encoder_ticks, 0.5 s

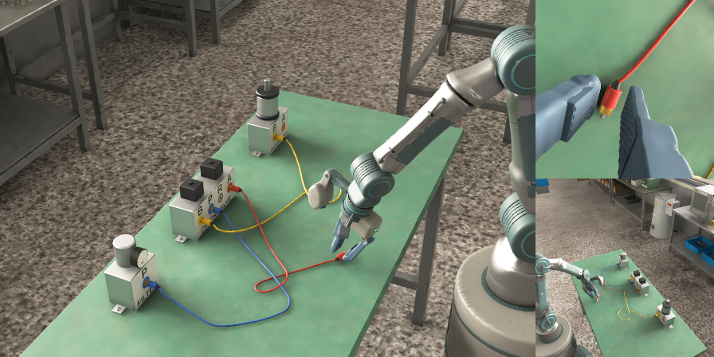R joints -33 7 133 -25 28 152, 406 188 42, 30 -4 -95, 94 -13 31, 23. Torso joints 21. Base. Camera -237 1387 1180, 47 -67 -57, -82 -57 -1
1669,2130,3566,1761,2364,3779,23,21,0,0,2048

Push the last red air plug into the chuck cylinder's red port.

1668,2182,3555,1706,2356,3915,23,21,0,0,2048
